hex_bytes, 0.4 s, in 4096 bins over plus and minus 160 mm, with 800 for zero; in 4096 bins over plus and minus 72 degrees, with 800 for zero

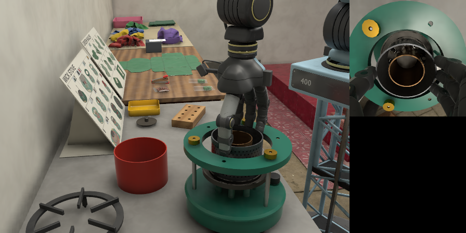R 136 341 700, 0 100 0, 54 0 84, 111, tips 0 -71 176, 30 57 178, 0 64 178, -30 56 178. Base. Camera 540, -1 39 92, 100 3 0

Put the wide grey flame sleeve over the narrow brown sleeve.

8007FF7FA8008008003D08007257F18008827FD8008857FA8008687FD800800800
